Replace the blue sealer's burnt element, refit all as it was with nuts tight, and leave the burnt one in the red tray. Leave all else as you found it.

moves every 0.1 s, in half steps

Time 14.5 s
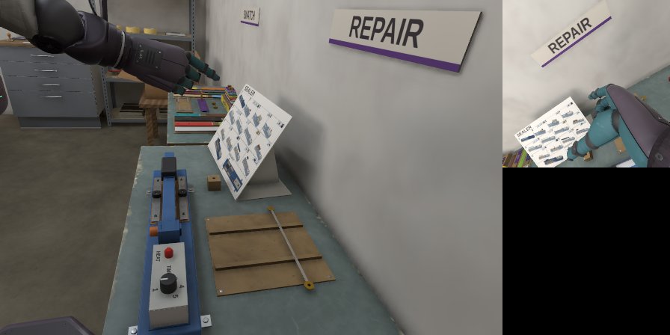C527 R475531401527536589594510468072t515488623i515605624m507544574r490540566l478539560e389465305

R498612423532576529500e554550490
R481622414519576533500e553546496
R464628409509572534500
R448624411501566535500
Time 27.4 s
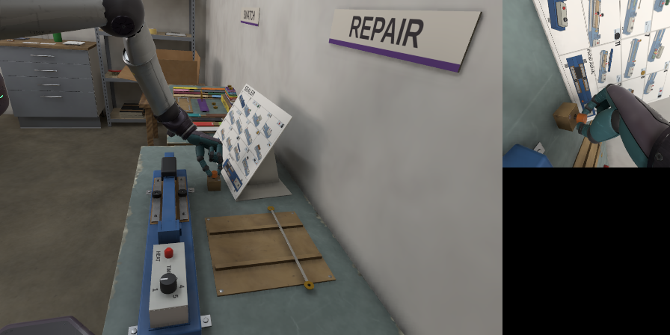C527 R484615457529579446588500547006t516532624i516561625m507545563r490543556l478542551e439505412

hold
hold
Rt502511497i501490497
Rt500504499i500496499
Rt500499500i500501500
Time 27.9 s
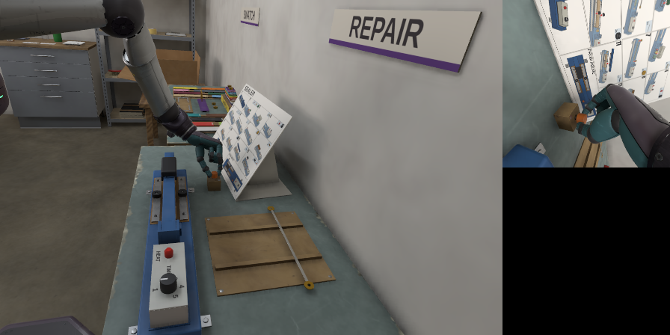C527 R484615457529579446588500547007t516531624i516561626m507545563r490543556l478542551e439505412

Rt500497500i500503500
Rt500495500i500505500
Rt500490500i500510500m500499505r500500503l500499502
Rt499493500i499508500m500499506r500499504l501498506
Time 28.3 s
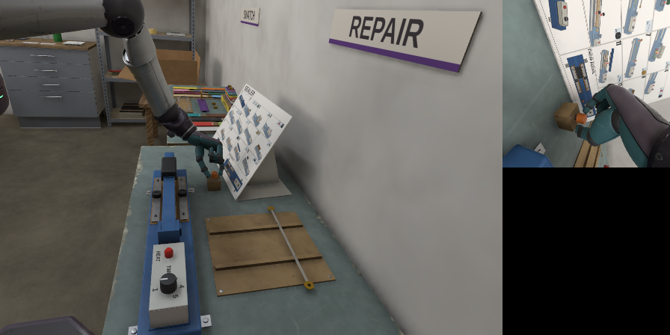C527 R485615457529579446588500547018t516524624i516569626m507544565r490542558l478541552e439505412

Rt499496500i499504500m500500506r500498507
Rm499500506l500499502
Rm499500505r500501503l500500502
R498494500m500499504r500500502l500500502
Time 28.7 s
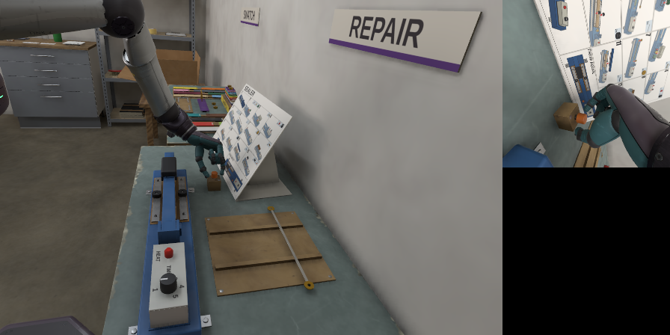C527 R485615457529579446588500547021t515522624i515572626m506544572r490541563l478539557e439505412

R495478507m500500502r500500502
R490456515m500500502
R484434512r500499501l500500501
R480418501r500499501
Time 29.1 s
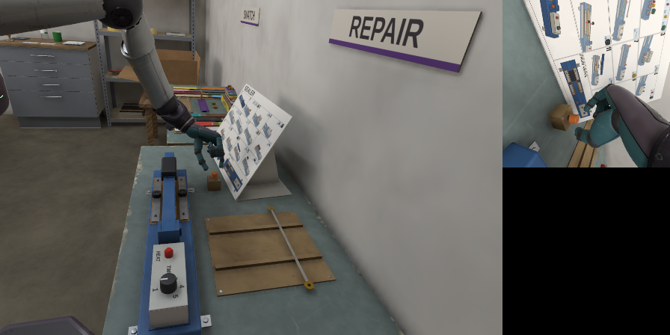C527 R483608459530579446588499547021t515522624i515572626m506543574r490540565l478539559e438501412

R478402486
R478398474
R483424477
R490458486500500502500
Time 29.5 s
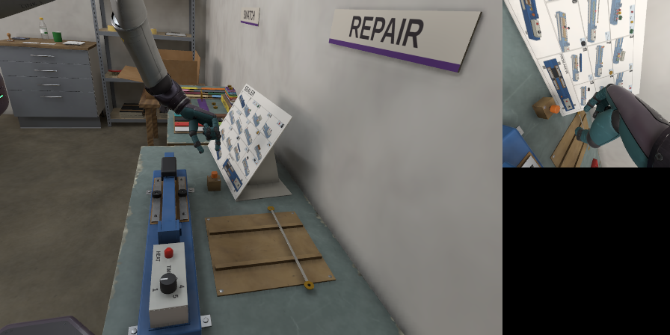C527 R480593456530579446588499547021t515522624i515572626m506543574r490540566l478539559e437487407

hold
R498496498
hold
hold
Rt500499500i500502500m500500501
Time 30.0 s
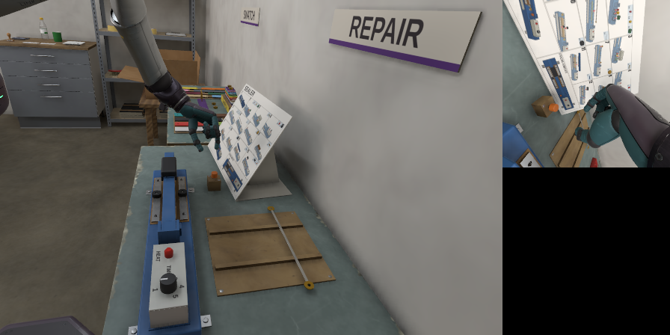C527 R480592455529579446588500547021t515522624i515572626m506543574r490540566l478539559e437486407

Rt500492501i501510501m499501511
Rt500480502i503521502m499511532
Rt500471500i506527500m499540547
Rt500474497i506521498m500559538
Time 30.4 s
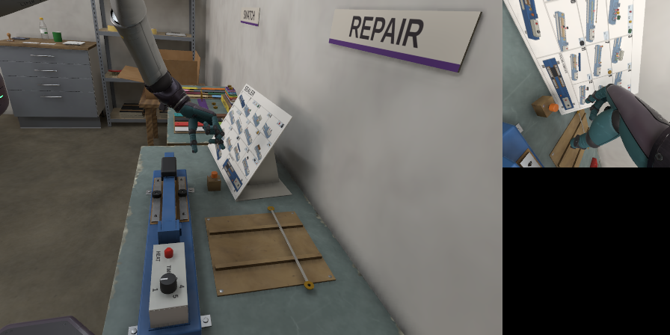C527 R480592455529579446588500547067t515499626i519597627m505565617r490540566l478539559e437486407

Ri506513497m501546518
Rm501528502
Rm501511499
hold
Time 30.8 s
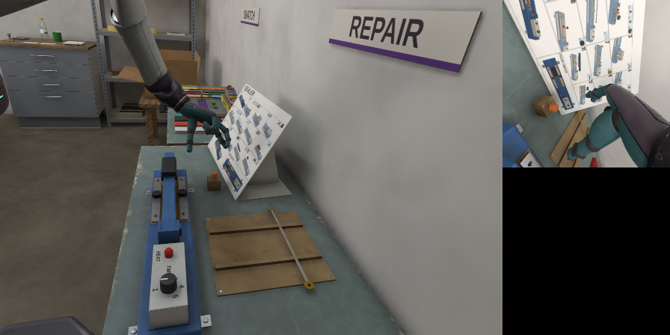C527 R480592455529579446588500547096t515488623i524605625m506605625r490540566l478539559e437486407

Rt500502500i500498500m500498500
R491488482506502501500t500518502i500488501m500487501
R480474460515506505500m500487500e506466450
R471460441523508506500t500515501i500492499m500488500e506446424
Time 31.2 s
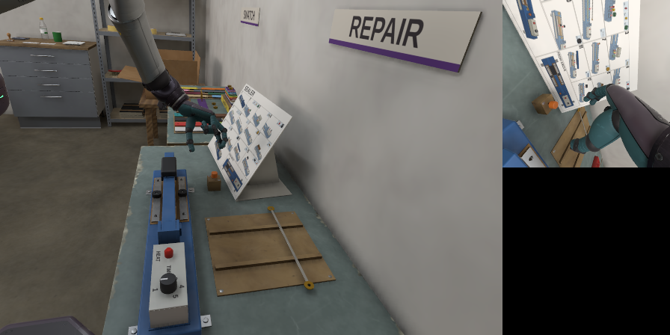C527 R479591454528580448589499546078t515501625i524594626m506595626r490540566l478539559e437483404

R465454429527510508500t500511500i500493499m500488500
R463458425529510509500t500510500i500490500m500488500
R461464425529510509500t500510500i500488500m500488500
R462476421529510509500t500503500i500489500m500495500
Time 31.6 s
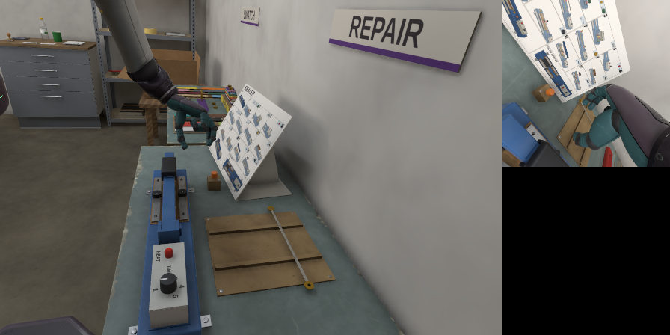C527 R472584441521590462591496540050t515515625i524581626m506579625r490540566l478539559e437473389

R462486419529510511500t500502500i500496500m500495500
R463496417529512511500t500502500i500496500m500497500e491472403
R463502415526512512500t500503500e492480401
R463504417526512512500t500502500l501500500
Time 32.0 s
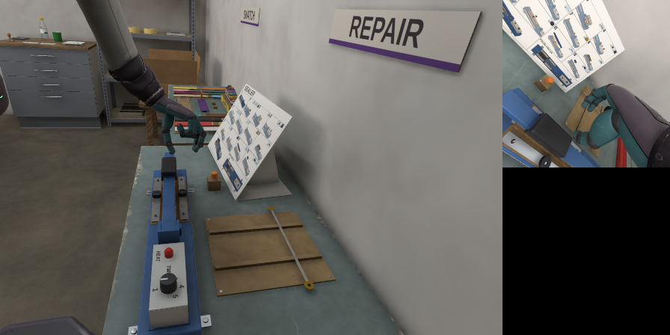C527 R466583428513596476594496534044t515517625i523576626m506576625r490540566l478539559e435467373

R465506415526512512500t500507499i500495499m500496499r500501499l501500499
R470514424526512512500t500501500i500499500m500499500r500501500l501500500
R472526433526512512500
R480544450526510512500r500500501l500500501
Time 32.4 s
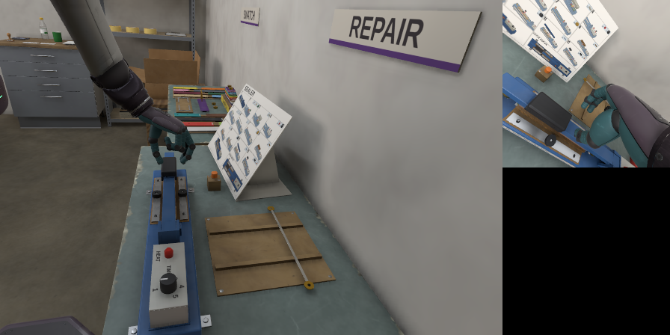C527 R460586416505599490596498527040t515519625i524575625m506575625r490541566l479539559e433466357

R489562470524510512500i500501500e521568431
R496572487517508509500e532582454
R499574496e534584475
R498558500
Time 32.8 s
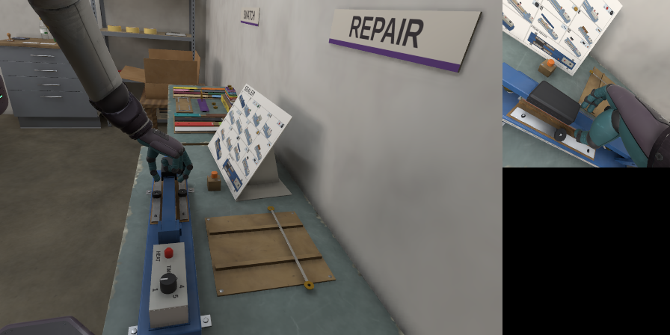C527 R460598414500600500597501523041t515519625i524575625m506575625r490540566l479539560e437478348

hold
R498512500
hold
hold
hold
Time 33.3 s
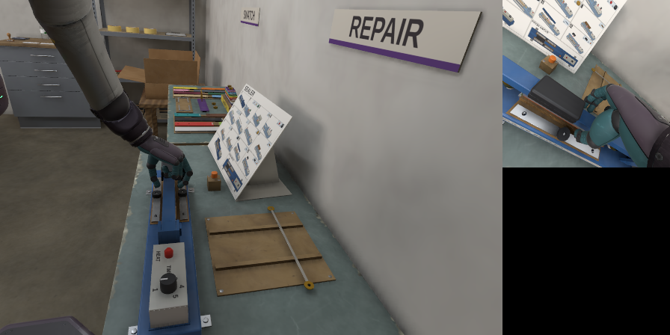C527 R460601414500600499597500523041t515519625i524575625m506575625r490540566l479539560e439482348

hold
hold
R498498500
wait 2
Rt500506500i500495500m500495500
hold
Rt500506500i500495500m500495500
Rt500505500i500495500m500495500
